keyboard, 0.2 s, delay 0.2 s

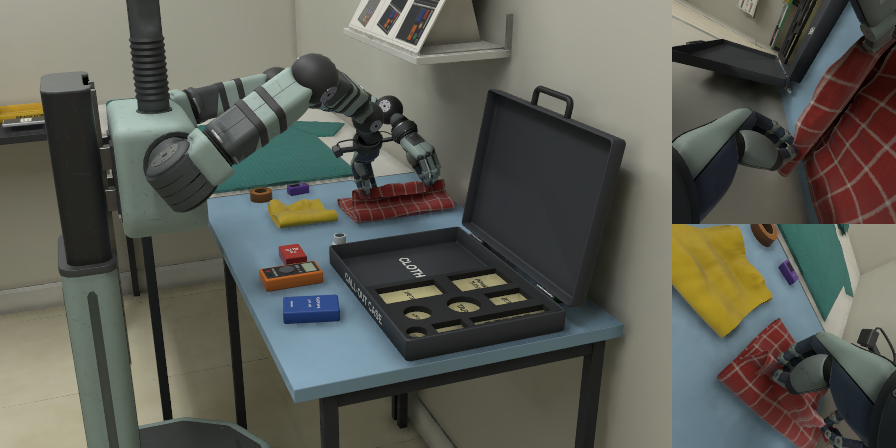R 56 622 1766, 20 97 -15, -27 20 94, 0, tips 13 36 102, 18 49 105, 3 48 105, -11 43 103. L 201 618 1823, 31 95 -9, -41 22 88, 0, tips 13 -35 103, 18 -46 105, 4 -45 105, -10 -41 102. Base. Camera 1484, -1 37 93, 100 2 0

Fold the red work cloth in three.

R> a2 f8 w8 k1 L> a3 f9 w9 k1
